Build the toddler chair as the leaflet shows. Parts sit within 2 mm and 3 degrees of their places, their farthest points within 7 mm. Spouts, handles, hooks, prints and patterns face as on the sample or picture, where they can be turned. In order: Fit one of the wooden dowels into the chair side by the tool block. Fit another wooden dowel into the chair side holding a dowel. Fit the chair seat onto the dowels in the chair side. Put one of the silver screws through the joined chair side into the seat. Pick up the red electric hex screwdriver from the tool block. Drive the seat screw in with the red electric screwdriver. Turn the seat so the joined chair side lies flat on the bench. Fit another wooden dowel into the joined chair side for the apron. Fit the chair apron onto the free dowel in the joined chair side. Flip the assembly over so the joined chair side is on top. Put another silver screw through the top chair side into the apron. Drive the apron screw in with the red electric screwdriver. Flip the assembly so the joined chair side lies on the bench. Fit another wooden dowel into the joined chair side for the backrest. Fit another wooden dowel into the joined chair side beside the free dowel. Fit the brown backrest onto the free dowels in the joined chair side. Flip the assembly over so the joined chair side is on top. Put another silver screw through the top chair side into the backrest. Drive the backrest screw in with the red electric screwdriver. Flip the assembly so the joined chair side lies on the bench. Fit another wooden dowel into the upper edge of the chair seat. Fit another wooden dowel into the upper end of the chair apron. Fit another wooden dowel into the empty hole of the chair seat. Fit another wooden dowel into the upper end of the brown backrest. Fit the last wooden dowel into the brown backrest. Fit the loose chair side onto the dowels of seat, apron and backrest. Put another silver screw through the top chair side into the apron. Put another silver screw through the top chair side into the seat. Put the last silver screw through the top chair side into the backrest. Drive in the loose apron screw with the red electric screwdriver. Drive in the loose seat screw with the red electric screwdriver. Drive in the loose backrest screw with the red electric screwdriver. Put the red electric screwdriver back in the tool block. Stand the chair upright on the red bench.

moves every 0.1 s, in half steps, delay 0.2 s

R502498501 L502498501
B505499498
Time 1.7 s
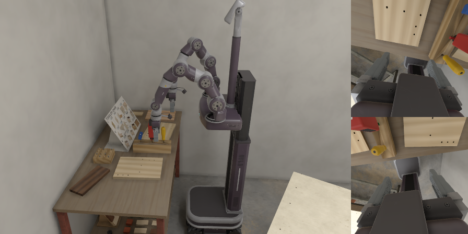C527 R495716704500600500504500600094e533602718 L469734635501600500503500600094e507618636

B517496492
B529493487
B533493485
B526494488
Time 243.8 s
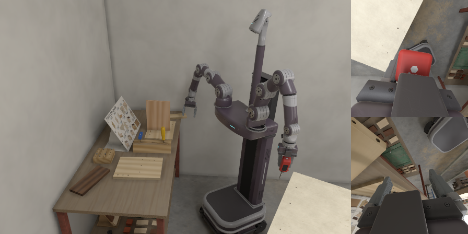C527 R528775792482587453593500463092e553667786 L652739564500600500403500524046e640620594

R481496554500568500500
R482498556502566501500
R482498556502566501500
R486496551502560501500
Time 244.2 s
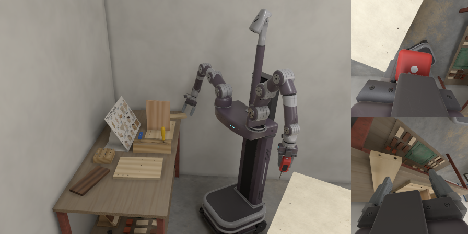C527 R524775804461587468562499422092e559667788 L652739564500600500403500524046e640620594

R488498543502550501500
R493498529500536500500
R495498518500522500500
R497498508502510501500
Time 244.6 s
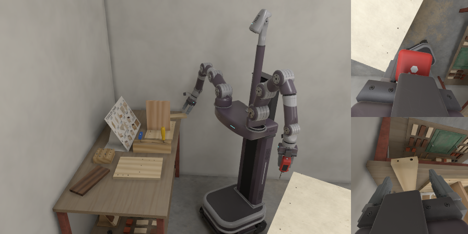C527 R521775814451586487524500403092e561666789 L652739564500600500403500524046e640620594

hold
hold
hold
hold
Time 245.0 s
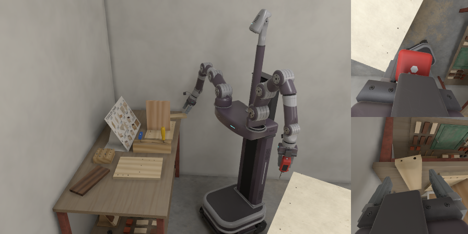C527 R521775816450586491517500402092e562665788 L652739564500600500403500524046e640620594

hold
R497500498
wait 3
R498504499
R497510498
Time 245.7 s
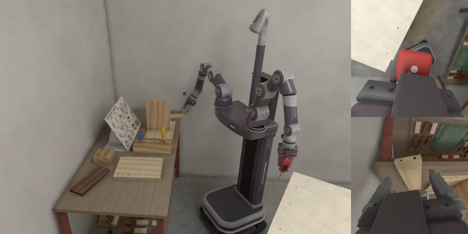C527 R520775816450586491518500402092e561665788 L652739564500600500403500524046e640620594

R495516497501500498500
R493522496
R491526496
R492524497
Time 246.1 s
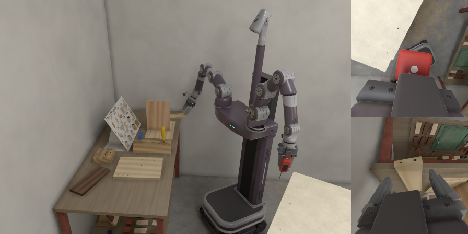C527 R520777816451587491518500402092e561667789 L652739564500600500403500524046e640620594

R495522497
R494520498
R496518499
R497514498
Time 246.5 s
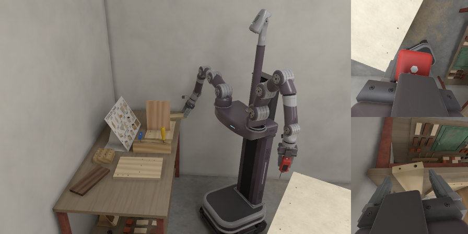C527 R518783815451587491518500402092e559672789 L652738564500600500403500524046e640620594

R497510498
R498506499
hold
hold
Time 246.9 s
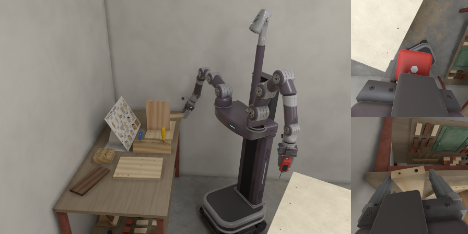C527 R517786815451587491518500402092e558676789 L652738564500600500403500524046e640620594

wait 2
R498498499500500500460
R498498499500500500460
R500498500500500500460
R500498500500500500490
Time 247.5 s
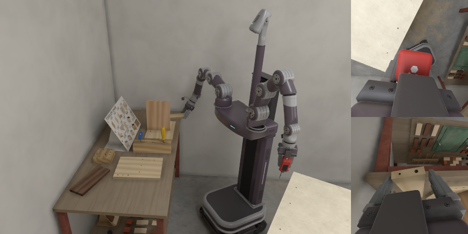C527 R518787815451587491518500402089e558676789 L652739564500600500403500524046e640620594

R500498500500500500490
R500498500500500500490
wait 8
R501494498
R501488498
R500478500
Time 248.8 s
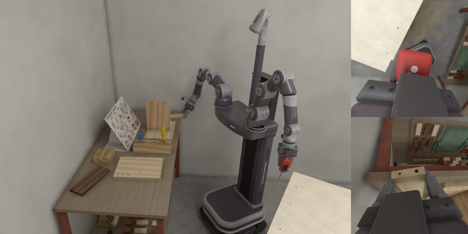C527 R517787815451587491518500402070e558676789 L652738564500600500403500524046e640620594

R498470499
R498466499
R501470498
R500476500
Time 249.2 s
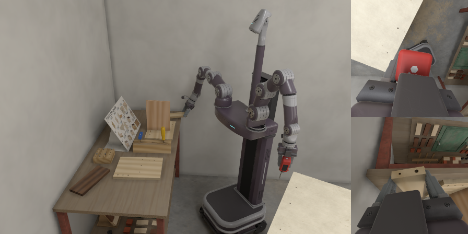C527 R518783815452587492518500402070e558672789 L652738564500600500403500524046e640620595

R500484500
R498490499
hold
hold
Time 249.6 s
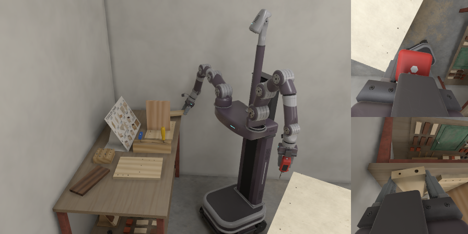C527 R518778815452587491518500402070e559668788 L652738564500600500403500524046e640620595

hold
R503486502
R509472504
R518450505501498503500
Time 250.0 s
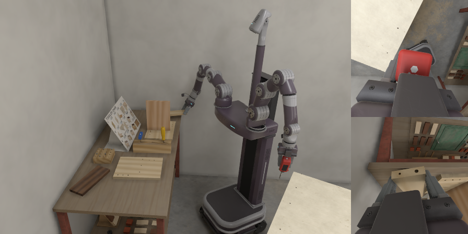C527 R518778815452587491518500402070e559668788 L652738564500600500403500524046e640620594

R524432507501492503500
R528422502503484502500
R530420494507474500500
R529426486510466499500
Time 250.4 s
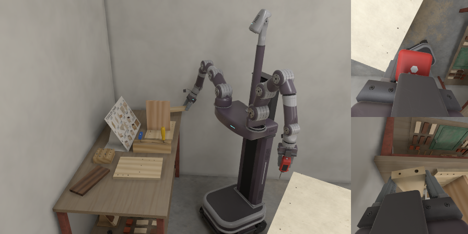C527 R521768816451587491520501402070e562660787 L652738564500600500403500524046e640620595

R526436479510458499500
R522448471512454501500
R517460468511454502500
R510472463511454502500
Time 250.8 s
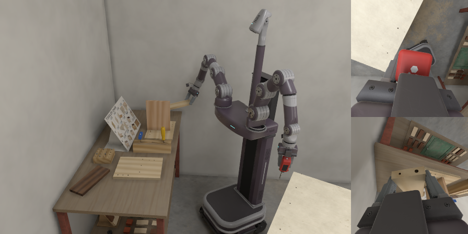C527 R528751813456588484549508413070e566647782 L652739564500600500403500524046e640620595

R503482459513452502500
R498490456512452501500
R497494455512452501500
R495494456512454501500
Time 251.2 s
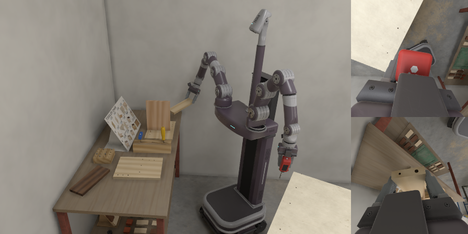C527 R530746806462590478573515434070e566641778 L652738564500600500403500524046e640620595

R495494456511454502500
R495496456511454502500
R497496457512454501500
R497494457510454499500
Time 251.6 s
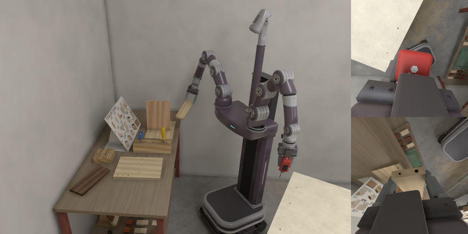C527 R529746795472592475593521471070e563637773 L652739564500600500403500524046e640620595

R497494457509454501500
R496494459511454502500
R496494459512454501500
R496494459510454499500e479482477 Le498498503
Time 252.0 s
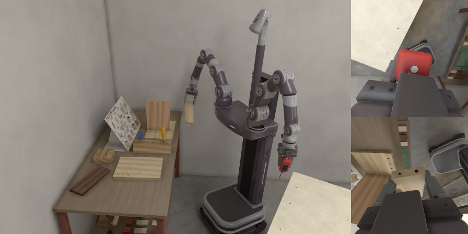C527 R529745786481595475597522508070e559634768 L652739564500600500403500524046e640620595

R496494459510454499500
R496496459510454499500
R497496457510454499500
R498494460510454499500
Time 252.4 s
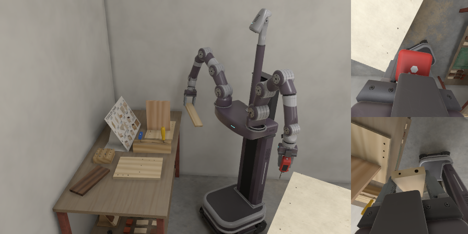C527 R528744777490597480587518545070e555629762 L652739564500600500403500524046e640620595

R498496460510454499500
R498498463510454499500
R500498464510456499500
R503498466508456498500
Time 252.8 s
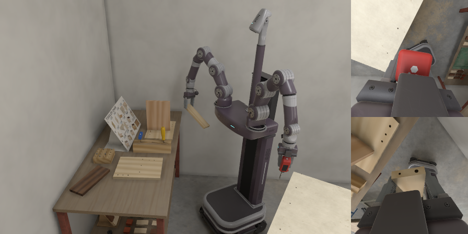C527 R527744769496599487565512575070e552626754 L652739564500600500403500524046e640620595

R507498468509456497500
R506498473508460498500
R504498476507466497500
R504498483504476498500
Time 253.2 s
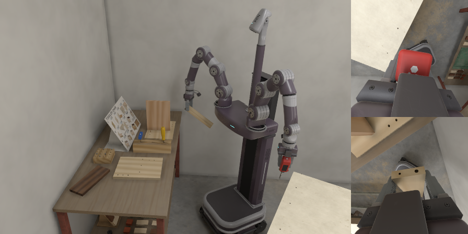C527 R528744761500600495536504593070e550624747 L652739564500600500403500524046e640620595

R504498491503486499500
R502498497501494498500
hold
hold
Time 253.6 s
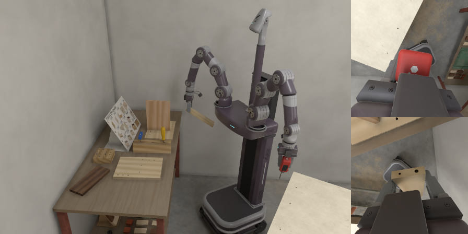C527 R529744758500600499520501598070e550623744 L652739564500600500403500524046e640620595

R500498500501500498500
hold
hold
hold
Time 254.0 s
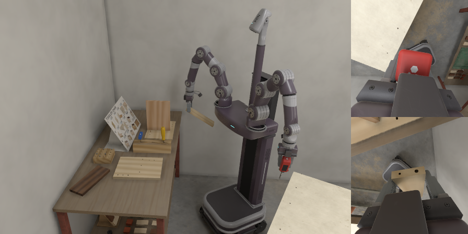C527 R529744758501600500519500598070e550622743 L652739564500600500403500524046e640620595

hold
R501498503
hold
R502500501
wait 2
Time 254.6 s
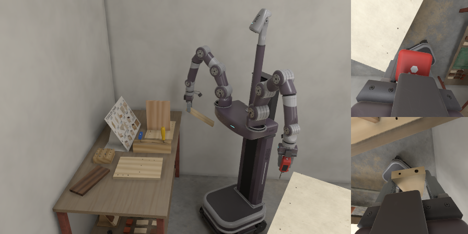C527 R529744759501600500520500598070e550622743 L652739564500600500403500524046e640620595

hold
R498488492500496500500
R497476483500492500500
R492458468500488500500
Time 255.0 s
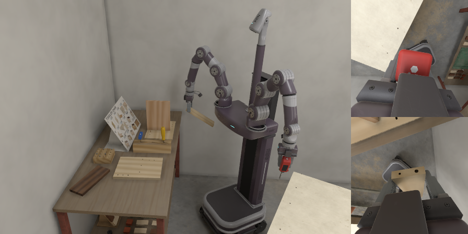C527 R529744758501600500519500598070e550623743 L652739564500600500403500524046e640620595

R483444453500482500500
R470436440501478503500
R457432435501476506500
R444436432502476511500
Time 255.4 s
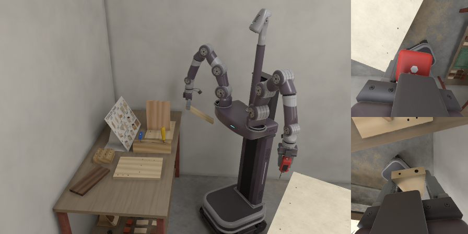C527 R527736752500600500510500599070e554617736 L652739564500600500403500524046e640620595

R433444431503478517500
R422456434503480521500
R412468437501482524500
R403480443502484530500
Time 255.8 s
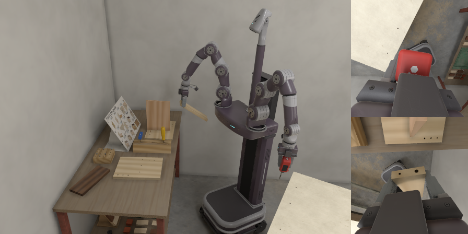C527 R515723737491600503493496600070e561611724 L652739564500600500403500524046e640620595

R397490449502484533500
R393496451503484535500
R390498453502484537500
R392496450499486538500
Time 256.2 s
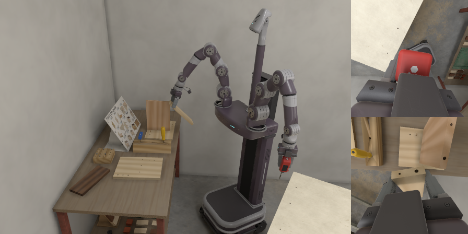C527 R494718724470595503482491598070e558612719 L652739564500600500403500524046e640620595

R394490446498488539500
R399484442493492539500
R405480444487496537500
R416478461483504537500
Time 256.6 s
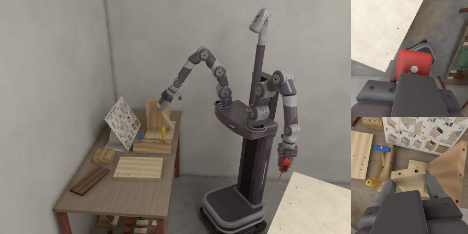C527 R471718713443582499475485596070e548617716 L652739564500600500403500524046e640620595

R427476487480512534500
R445476526480518530500
R463478559482522524500
R482482584486526517500
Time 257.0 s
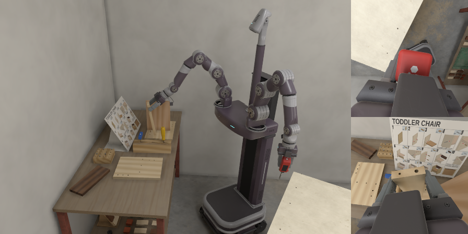C527 R450713705421561492484492598070e540623713 L652739563500600500403500524046e640620595

R498488597492526512500
R510498590497522508500
R512510575499516502500
R510520550500510500500
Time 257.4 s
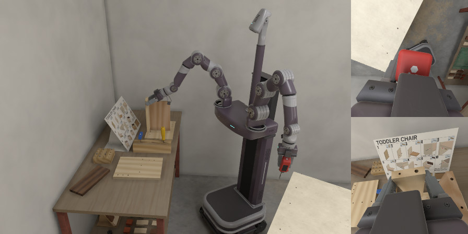C527 R447710723414551502502500600070e538625719 L652739564500600500403500524046e640620595

R506522528500506500500
R504518512
R502512504
hold
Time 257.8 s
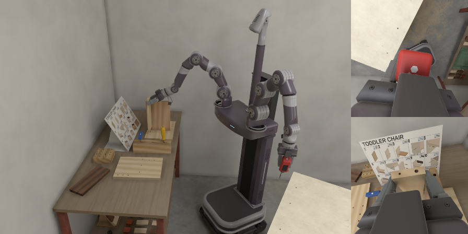C527 R448714732414550507508500600070e536627723 L652739564500600500403500524046e640620595

R502500501501500503500
hold
hold
R502496501
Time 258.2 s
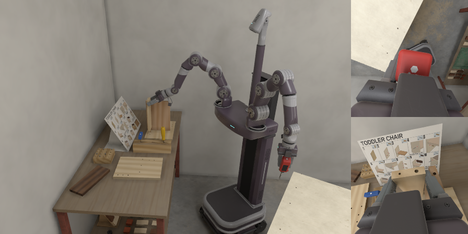C527 R448716732414550508508500600070e535629723 L652739564500600500403500524046e640620595

hold
R502496501
R502494501
hold
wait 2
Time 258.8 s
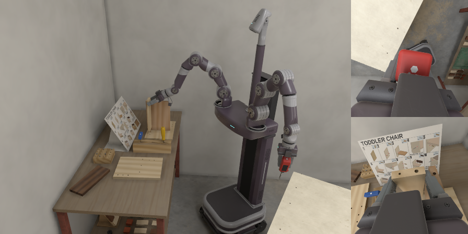C527 R449716732414550508508500600070e535628723 L652739564500600500403500524046e640620595

R501502503
R501506503
R502510501
R502510501500498500500
R502510501
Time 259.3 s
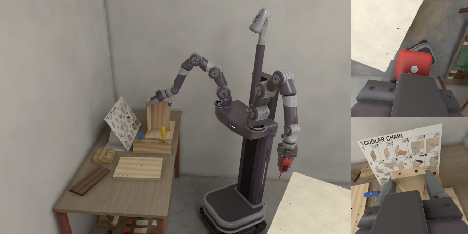C527 R449716732413550507508500600070e535629723 L652739564500600500403500524046e640620595

R502508501
hold
hold
hold
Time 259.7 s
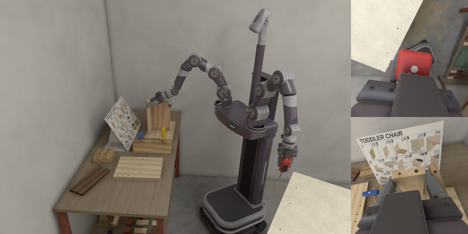C527 R448719732413550507508500600070e533631724 L652739564500600500403500524046e640620595

R503498502498500499500
R503500502
hold
R502500501
hold
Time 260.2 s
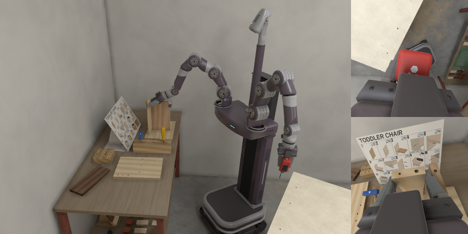C527 R449719732414550506507500600070e533631724 L652739564500600500403500524046e640620595

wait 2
R502500501500500500500
R502502501
R502504501
R502506501
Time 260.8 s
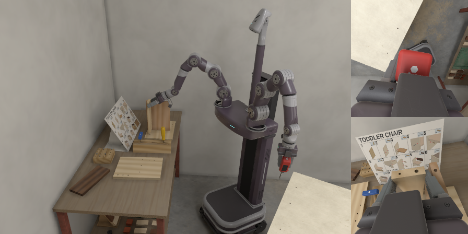C527 R449720732414551506508500600070e533631724 L652739564500600500403500524046e640620595

R502506501500500500500
R502506501
R502506501
R502506501
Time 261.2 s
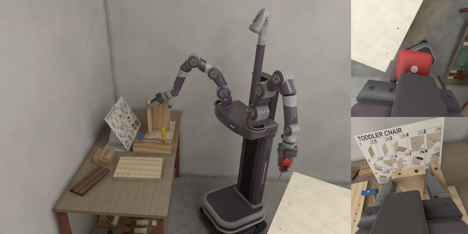C527 R449721732414551506508500600070e532632724 L652739564500600500403500524046e640620595

R502504501
R502504501
hold
hold
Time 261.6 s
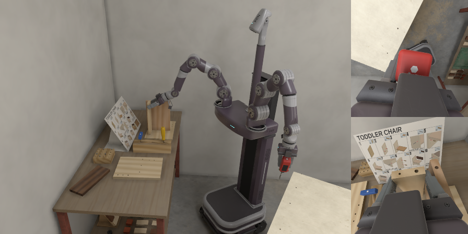C527 R449722732414550507508500600070e531633724 L652739563500600500403500524046e640620595

R501504503
R501506503
R499510502
R499512502
R496514502
R496516502
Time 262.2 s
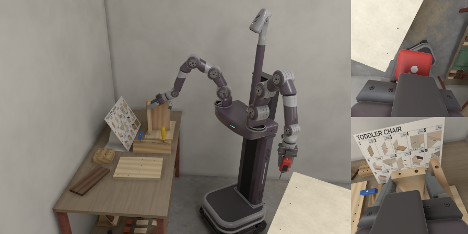C527 R449723732414550507508500600070e531633724 L652739563500600500403500524046e640620595

R496516502
R498516503
hold
hold
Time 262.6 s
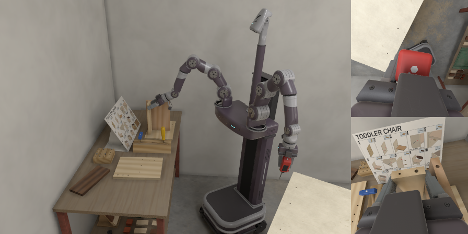C527 R448724732414550507508500600070e530634724 L653739563500600500403500524046e640620595

R498516503
R498518503
R498520503
R498522503
R498522503
